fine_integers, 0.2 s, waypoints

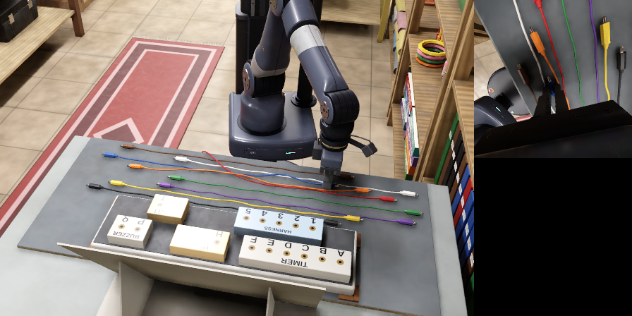R 517 134 150, -1 0 -100, 98 -22 -1, 11. Base. Camera 1468 -109 1022, -77 2 -64, 2 100 1
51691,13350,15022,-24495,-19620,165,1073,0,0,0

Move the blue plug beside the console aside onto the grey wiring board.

51696,13344,15010,-24496,-19619,169,0,2,1,-1
